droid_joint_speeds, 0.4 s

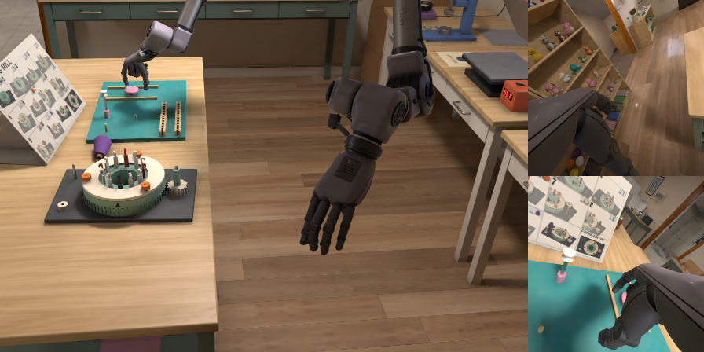R joints -54 51 86 -5 -43 127, 110 -669 108, 0 -1 -100, 11 -99 1, 44, tips 15 6 124, 24 87 125, 5 44 74, -11 40 66, -27 37 59. L joints 24 25 91 25 -78 0, 592 424 327, 0 0 -100, -100 0 0, 96, tips 15 12 123, 26 -105 124, 5 -106 125, -16 -106 122, -40 -102 103. Torso joints 787. Base. Camera 1295 816 947, -66 -51 -55, -62 78 3

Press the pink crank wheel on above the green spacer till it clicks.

[0.44, 0.04, -0.75, 0.94, -0.08, -0.12, 0.54, 0.000, 0.000, 0.000, 0.000, 0.000, 0.000, 0.000, 0.000, 0.000, 0.000, 0.000, 0.000, 0.000, 0.000, 0.000, 0.00, 0.00, 0.00, 0.00, 0.00, 0.00, 0.00, 0.000, 0.000, 0.000, 0.000, 0.000, 0.000, 0.000, 0.000, 0.000, 0.000, 0.000, 0.000, 0.000, 0.000, 0.000, 0.000, 0.000, 0.000, 0.000]
